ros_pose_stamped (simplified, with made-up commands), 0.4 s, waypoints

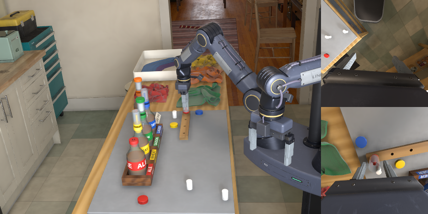R 34 -697 955, 0 0 -100, 80 60 1, 52. L 429 119 1189, 0 0 -100, 0 100 0, 110. Base. Camera 1246 708 1829, -54 -72 -43, -77 63 -9
right_pose: {position: {x: 0.0343, y: -0.6971, z: 0.9551}, orientation: {x: 0.445, y: 0.895, z: 0.003, w: 0.001}}
right_gripper: {position: 0.0520}
left_pose: {position: {x: 0.4291, y: 0.1189, z: 1.1890}, orientation: {x: 0.000, y: -1.000, z: -0.001, w: 0.001}}
left_gripper: {position: 0.1100}
base: {forward: 0.0000, left: 0.0000, turn_left: 0.000}

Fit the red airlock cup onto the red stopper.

right_pose: {position: {x: 0.0349, y: -0.6972, z: 0.9386}, orientation: {x: 0.445, y: 0.895, z: 0.002, w: 0.002}}
left_pose: {position: {x: 0.4289, y: 0.1192, z: 1.1890}, orientation: {x: 0.000, y: -1.000, z: 0.000, w: 0.000}}
base: {forward: 0.0001, left: 0.0001, turn_left: 0.001}
